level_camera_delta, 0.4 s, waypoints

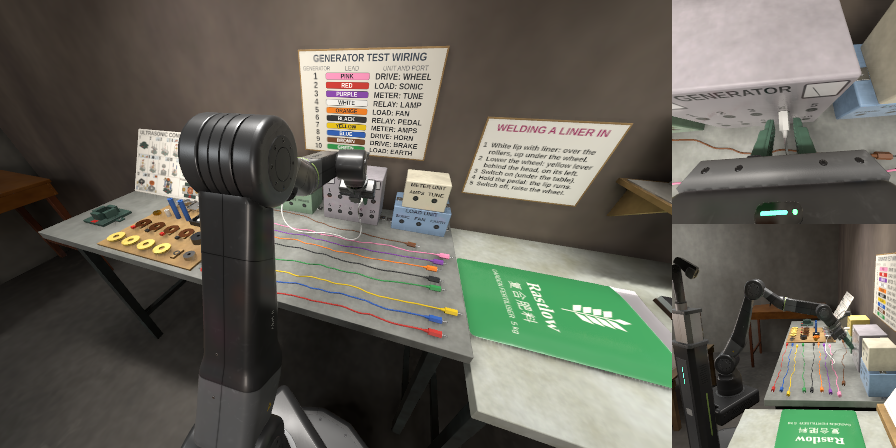R 86 383 705, 19 79 58, 95 0 -30, 26. Base. Head -42 34. Camera 500, 0 57 82, 100 0 0

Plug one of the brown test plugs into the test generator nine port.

R495467469500505500500 B500500500
